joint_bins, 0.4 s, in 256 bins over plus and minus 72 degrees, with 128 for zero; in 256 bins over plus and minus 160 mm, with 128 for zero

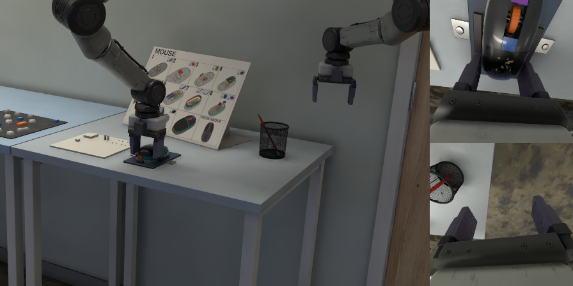R joints -57 7 2 133 5 -76 29, 54 -265 197, 0 0 -100, -43 -90 0, 94. L joints -6 46 -64 97 15 -53 16, 143 272 35, 0 0 -100, -73 -68 0, 63. Torso joints 701. Base. Camera -1479 734 542, 89 -37 -27, -36 -93 6

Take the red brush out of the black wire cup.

128 128 128 128 128 128 128 255 128 129 128 131 128 126 128 170 128 128 128 128
